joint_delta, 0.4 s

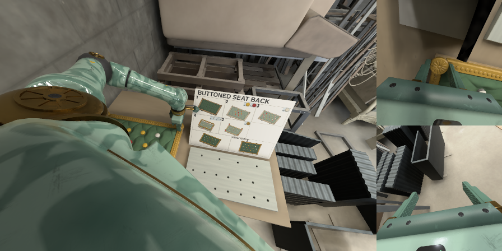R joints -31 18 4 48 21 31 21, 77 -500 655, 64 -37 -68, -65 -74 -21, 110. L joints 64 68 -97 107 87 -72 7, 357 362 902, 1 0 -100, -85 -52 -1, 42. Torso joints 450. Base. Head 43 54. Camera 86 50 1477, 43 40 -81, 68 -73 0

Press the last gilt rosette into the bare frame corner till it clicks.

R497498505508502493496500 L481485498472484526486490 B500500500
